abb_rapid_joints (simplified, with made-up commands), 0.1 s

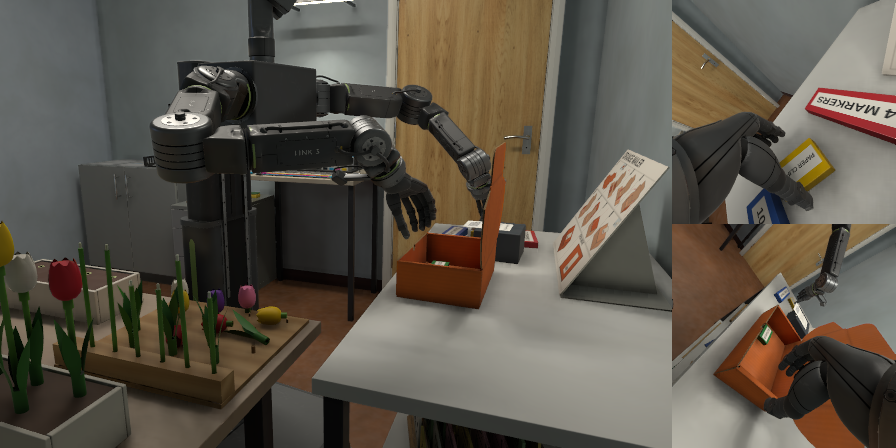R joints 58 57 -64 105 93 -54 -56, 516 -172 196, 31 3 -95, 4 100 4, 40, tips 13 13 105, 18 66 105, 3 66 105, -11 66 102, -23 68 91. L joints 90 48 -123 84 60 -78 129, 540 401 94, 0 0 -100, -16 -99 0, 79, tips 13 6 105, 18 -85 106, 3 -85 105, -10 -85 103, -23 -84 88. Torso joints 735. Base. Camera 819 -1019 413, -47 85 -23, 88 48 0
T_ROB_R: MoveAbsJ [58.2,57.4,-63.7,105.3,92.7,-54.2,-55.8], v10, fine, tool0;
T_ROB_R: g_MoveTo 39.8;
T_ROB_R: Set_thumb [12.9,13.4,104.6];
T_ROB_R: Set_index [18.0,65.6,105.3];
T_ROB_R: Set_middle [3.0,65.9,105.0];
T_ROB_R: Set_ring [-10.5,66.0,101.8];
T_ROB_R: Set_little [-23.0,67.7,91.4];
T_ROB_L: MoveAbsJ [90.0,48.4,-123.1,84.4,60.0,-77.8,129.5], v10, fine, tool0;
T_ROB_L: g_MoveTo 78.5;
T_ROB_L: Set_thumb [12.8,6.1,104.6];
T_ROB_L: Set_index [18.0,-85.2,105.6];
T_ROB_L: Set_middle [3.1,-84.9,105.0];
T_ROB_L: Set_ring [-10.3,-85.3,102.6];
T_ROB_L: Set_little [-23.0,-83.5,88.1];
Set_torso [734.9];
Set_base [0.0,0.0,0.0];

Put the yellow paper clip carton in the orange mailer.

T_ROB_R: MoveAbsJ [58.5,57.5,-63.6,105.4,92.8,-54.4,-55.7], v20, fine, tool0;
T_ROB_R: g_MoveTo 39.5;
T_ROB_R: Set_thumb [12.1,13.6,104.6];
T_ROB_R: Set_index [18.0,65.7,105.3];
T_ROB_R: Set_middle [3.0,66.0,105.0];
T_ROB_R: Set_ring [-10.5,66.1,101.7];
T_ROB_R: Set_little [-23.6,67.3,91.7];
T_ROB_L: MoveAbsJ [89.8,48.3,-123.1,84.3,59.9,-77.7,129.5], v10, fine, tool0;
T_ROB_L: g_MoveTo 77.0;
T_ROB_L: Set_thumb [12.8,4.1,104.6];
T_ROB_L: Set_index [17.9,-83.7,105.6];
T_ROB_L: Set_middle [3.1,-82.5,105.0];
T_ROB_L: Set_ring [-10.3,-83.4,102.5];
T_ROB_L: Set_little [-23.2,-81.9,89.0];
Set_torso [732.7];
